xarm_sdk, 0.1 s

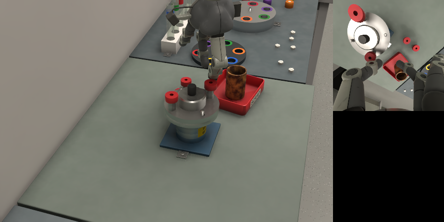R 526 -180 151, 0 0 -100, 54 -84 0, 36, tips 0 -28 174, 30 119 162, 0 31 178, -30 123 159. Camera 325 706 711, 26 -75 -61, -95 -31 -2
arm.set_servo_cartesian([525.8, -180.4, 150.9, 179.8, -0.1, 32.8])
arm.set_gripper_position(202)
arm.move_thumb(0.0, -28.1, 174.3)
arm.move_index(30.3, 118.9, 162.0)
arm.move_middle(0.0, 31.3, 177.8)
arm.move_ring(-30.3, 123.0, 158.6)

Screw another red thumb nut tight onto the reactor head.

arm.set_servo_cartesian([499.0, -160.7, 150.8, 180.0, 0.1, 32.9])
arm.set_gripper_position(233)
arm.move_thumb(0.0, -34.2, 176.3)
arm.move_index(30.3, 121.9, 159.0)
arm.move_middle(0.0, 31.1, 177.2)
arm.move_ring(-30.3, 125.2, 156.4)
